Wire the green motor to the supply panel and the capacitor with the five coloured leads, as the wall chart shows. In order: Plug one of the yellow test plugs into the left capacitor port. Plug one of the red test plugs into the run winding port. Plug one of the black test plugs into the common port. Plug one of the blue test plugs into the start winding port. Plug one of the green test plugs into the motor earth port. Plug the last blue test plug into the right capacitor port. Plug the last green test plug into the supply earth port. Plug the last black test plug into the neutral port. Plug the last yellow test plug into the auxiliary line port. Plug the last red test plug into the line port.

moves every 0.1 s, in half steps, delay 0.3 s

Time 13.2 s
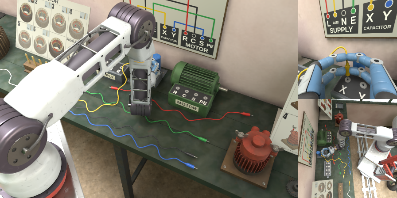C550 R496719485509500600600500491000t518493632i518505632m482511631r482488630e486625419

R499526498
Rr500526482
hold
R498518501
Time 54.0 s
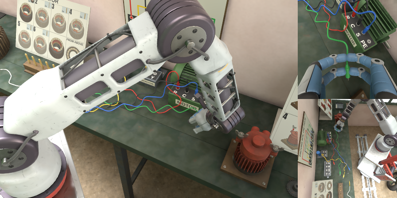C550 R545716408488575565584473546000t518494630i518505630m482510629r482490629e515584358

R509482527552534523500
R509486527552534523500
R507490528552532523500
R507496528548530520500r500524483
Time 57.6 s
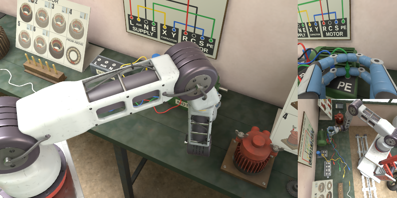C550 R554715437524501597597500476000t518494629i518504630m482510629r482490629e522622371

hold
hold
hold
R498512501
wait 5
R498506501
R498502501t500510492i500483485m500482488r500518488
Rt500497498i500500496m500497497r500503497
R498502496t500486502i500515500m500509501r500491501
R495498480t500484502i500518501m500511502r500488502
R487494460t500485503i500518501m500512502r500488502
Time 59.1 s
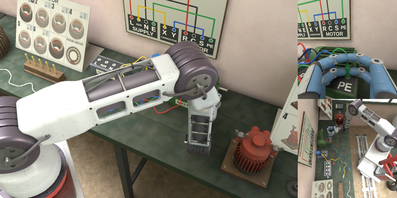C550 R554715437524501597597500476000t518494629i518504630m482510629r482490629e522621371

R475484437t500495501i500509501m500506501r500494501
R463476427t500499500i500502500m500502500
R449468429499498498500t500502499r500501500
R443466444496492493500
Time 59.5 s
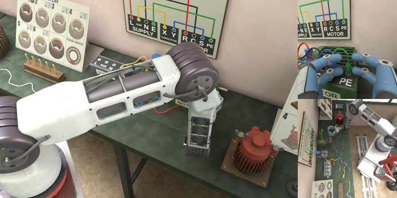C550 R552714432524501597597500476029t518477631i518522630m482521631r482478631e523619366

R451472464491484487500
R467482483483474479500
R471486492478466473500
R470486493475462468500
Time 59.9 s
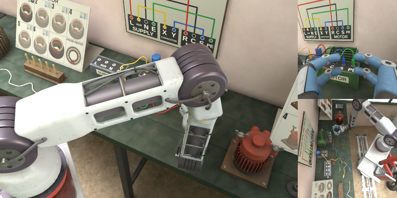C550 R542708419521502598598497479028t518478630i518522630m482522631r482478631e525611357

R463484494471460465500
R460484496469458464500
R460484496469456464500
R459486498469456464500
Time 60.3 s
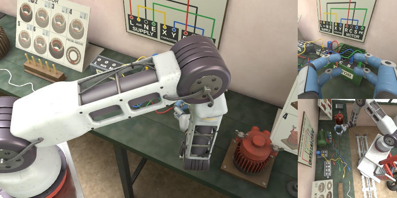C550 R535705417501516599597476503027t518478630i518522630m482522631r482479631e522600354

R457486499469456464500
R456486502470456463500
R456486502470456463500
R454488503469456464500
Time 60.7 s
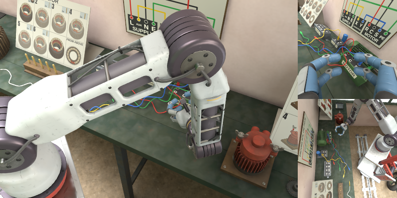C550 R525703416479539590582458538027t518478630i518522630m482522631r482479631e516584356

R454490503468456463500
R455492505469458464500
R455492505469458464500
R454492505469458464500
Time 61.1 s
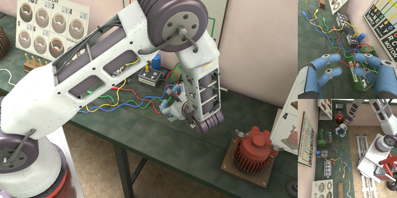C550 R516701416468564570554451569027t518478630i518522630m482522631r482479631e505570364

R454494505470456462500
R453496504469456464500
R454498505469458464500
R454498505469458464500
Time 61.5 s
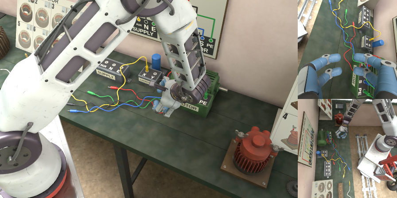C550 R507700416470584544518459590027t518478630i518522630m482522631r482479631e491559373

R458500505471460465500
R462500505473464469500
R468502503478470473500
R475502504482474478500
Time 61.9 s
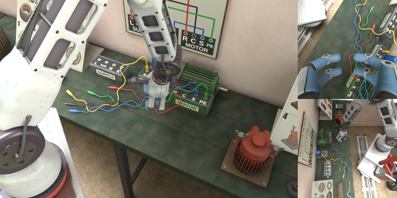C550 R498700416484597517482480596027t518478630i518522630m482522631r482479631e476553382

R486502503489484488500
R494500501
hold
hold
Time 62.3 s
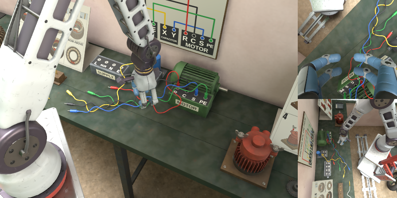C550 R492700417499600501460499592027t518478630i518522630m482522631r482479631e468551388

hold
B501499501
B504495507
B509488515
B515481523
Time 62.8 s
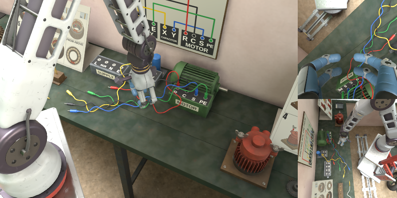C550 R492700417500600500460500591027t518478630i518522630m482522631r482479631e468551388

B521474531
B524467538
B527459545
B530453551
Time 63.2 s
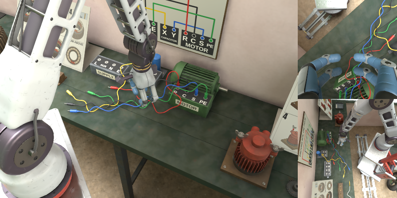C550 R494700419500600500454500589027t518478630i518522630m482522631r482479631e471551390

B532448556
B532442560
B532437563
B530433566
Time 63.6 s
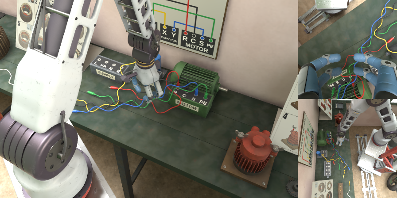C550 R496700423500600500442500582027t518478630i518522630m482522631r482479631e478551390

B527431567
B524429568
B521429567
B517430565
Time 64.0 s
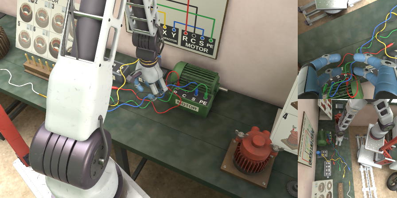C550 R498700424500600500428500570027t518478630i518522630m482522631r482479631e486551389

B513433561
B509437558
B505442553
B502449548
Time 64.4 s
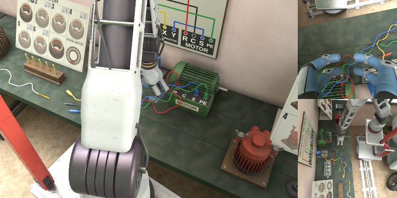C550 R498700421500600500417500555027t518478630i518522630m482522631r482479631e492551384

B501456541
B500464535
B499472527
B498480519
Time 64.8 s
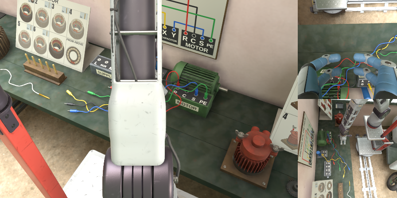C550 R496700415500600500410500543027t518478630i518522630m482522631r482479631e496551377

B499489510
hold
hold
hold
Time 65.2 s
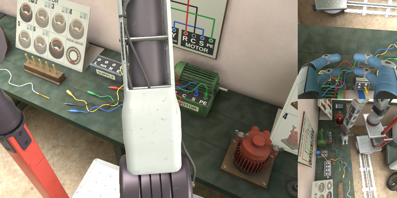C550 R495700411500600500407500538027t518478630i518522630m482522631r482479631e497551374

hold
hold
R464504509500486500500
R427510519500472500500
R396514525500462500500
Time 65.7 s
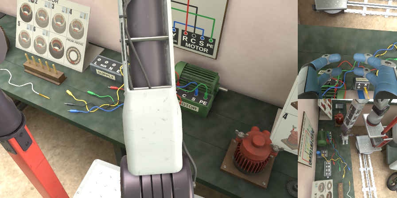C550 R495700412500600500408500538027t518478630i518522630m482522631r482479631e497551374

R391516528500456500500
R381520531500450500500
R379524532501446502500
R382526532501444502500
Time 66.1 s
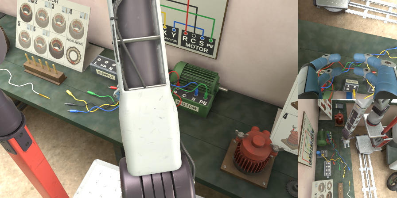C550 R480702416500600500402500519027t518478630i518522630m482522631r482479631e485555377

R388528532501442502500
R397530532501440502500
R407532529501440502500
R418534528500440500500
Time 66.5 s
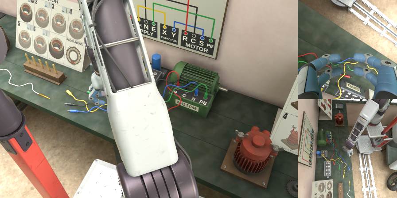C550 R456707422500600500402500481027t518478630i518522630m482522631r482479631e470563380

R424536527500440500500
R434538524501440502500
R444540522501440502500
R456542520501442502500
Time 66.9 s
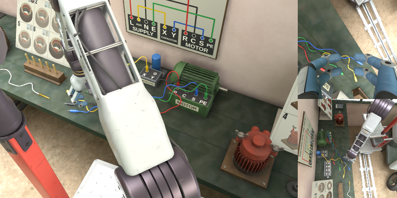C550 R438714428500600499419500442027t518478630i518522630m482522631r482479631e459574383

R464542518501444502500
R474538515501448502500
R481536512500452500500
R491534509502462499500
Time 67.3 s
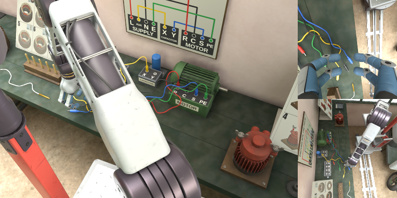C550 R427722433500600500449500414027t518478630i518522630m482522631r482479631e453584386

R496534504502472499500
R497520504501484502500
hold
hold
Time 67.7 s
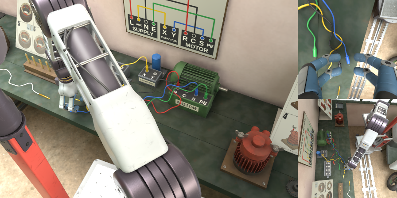C550 R423729435500600500478500402027t518478630i518522630m482522631r482479631e451591388

hold
hold
R503526501500492500500t500503500i500497500m500496500r500504500
R503552501499482498500t500504500i500495500m500495500r500505500
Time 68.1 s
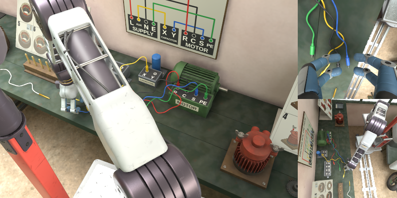C550 R423731436500600500483500401027t518478630i518522630m482522631r482479631e451591388

R503562501t500504500m500495500r500505500
R500548500502494499500t500503500i500495500m500495500r500505500
R500528500t500503500i500495500m500495500r500505500
Rt500503500i500495500m500495500r500505500
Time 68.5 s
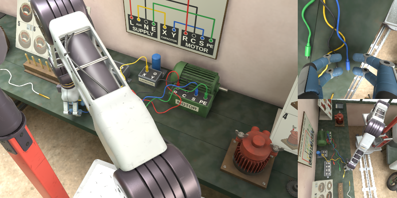C550 R424739436500600499491499400020t518482630i518518630m482518631r482483631e449598391

Rt500503500i500495500m500495500r500505500
Rt500504500i500495500m500495500r500505500
Rt500504500i500495500m500500499r500499500
Rt500504500i500495500m500500499r500499500
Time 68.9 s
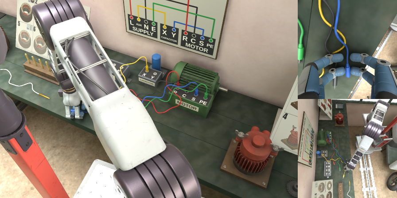C550 R424743436500600501491501400012t518485631i518513630m482513631r482488631e449601391

Rt500504500i500495500
Rt500504500i500495500
Rt500504500i500495500
Rt500505500i500494500
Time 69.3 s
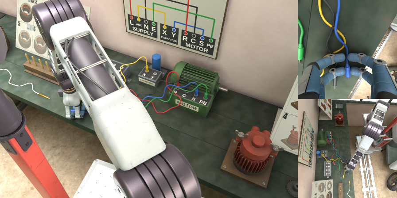C550 R424743436500600501491501400002t518489631i518507631m482513631r482487631e449600391

Rt500503499i500494499
Rt500507494i500489492m500490494r500511494
Rt500514489i500480484m500480487r500521487
Rt500519484i500474476m500474481r500526480
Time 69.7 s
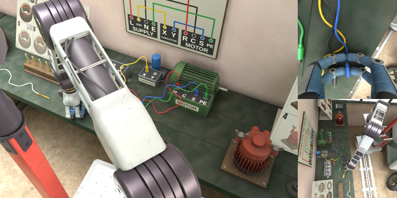C550 R424742436500600501491501400000t518491632i518505632m482513631r482487631e449600391

R500498500t500517487i500476480m500477484r500524483
R503486501499498498500t500514490i500480485m500481489r500519488
R505472502503496496500t500509494i500486491m500487493r500514493
R512460505509490487500t500508495i500487491m500489494r500512494
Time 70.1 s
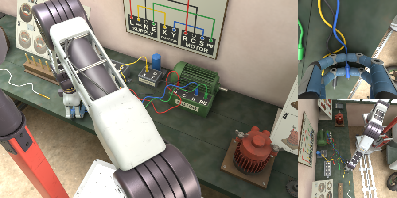C550 R424742436500600501491501400000t518493630i518503630m482510629r482490629e449600391

R518458509515484477500
R530454514521478470500t500509494i500485490m500487493r500514492
R544450520525474465500t500511492i500482487m500484491r500516490
R563448527527470460500t500513491i500480485m500482489r500519488
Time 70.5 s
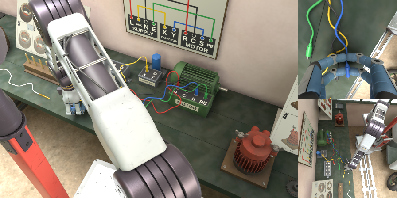C550 R426736437509599506498506400000t518492631i518505631m482511630r482489630e448595388

R574452532529468456500t500514490i500478483m500480487r500521486
R589458538530466453500t500516488i500476480m500477484r500523483
R598462543530466453500t500518486i500474477m500475482r500525481
R606468545531466455500
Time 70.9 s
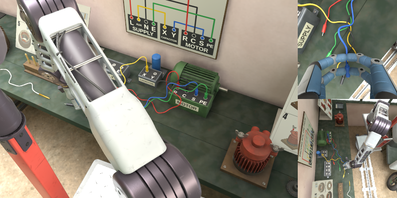C550 R439726442531591527521521404000t518492631i518505631m482511630r482490630e446588384

R609474548533466454500
R612480549533466454500i500474478
R613486551531468455500
R611490552531468455500
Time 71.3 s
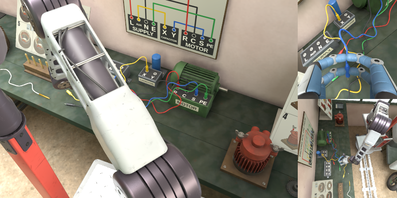C550 R460718452547571553550528418000t518492631i518504631m482510629r482489630e450587386

R609494553531466455500
R602498552531466455500
R593502552531466455500
R577506546530468458500
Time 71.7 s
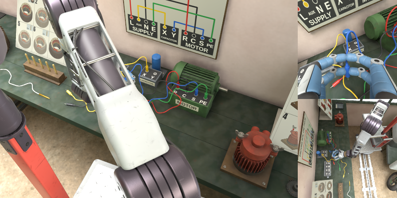C550 R482715463549542576575523438000t518492631i518504631m482510629r482489630e459596395

R565508541528472461500
R550508533524476468500
R540508531520480472500
R531508531512486483500
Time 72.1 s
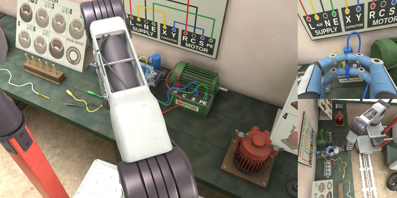C550 R498715472539513591591509460000t518492632i518504630m482510629r482489630e475612405

R525508532505494493500t500517486i500476481m500477484r500524483
R513506522t500516488i500478484m500479487r500522486
R507504510t501512491i500483488m500485491r500517490
Rt501510493i500486492m500488494r500513493
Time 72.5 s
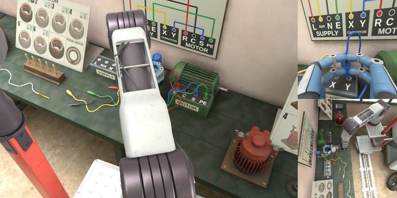C550 R504716479531500595595500469000t518492632i518504630m482510629r482489630e486622409

Rm500488493
Rt500510493i500486491
hold
hold
